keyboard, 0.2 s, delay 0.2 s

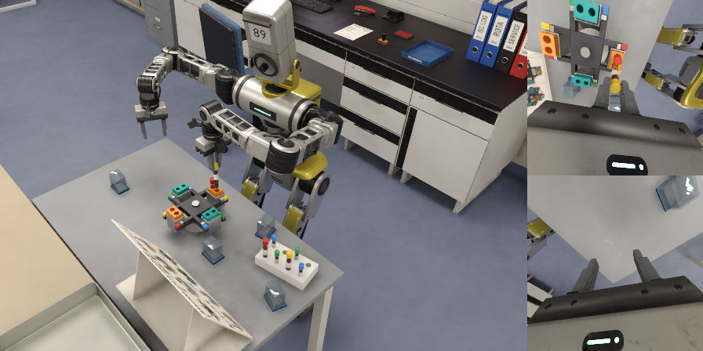R -393 1029 1467, 0 100 0, -95 0 -30, 62. L -145 987 1231, 0 100 0, 73 0 69, 18. Base. Camera 1202, 1 64 77, 100 -2 0

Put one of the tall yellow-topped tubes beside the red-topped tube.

L> f8 x6
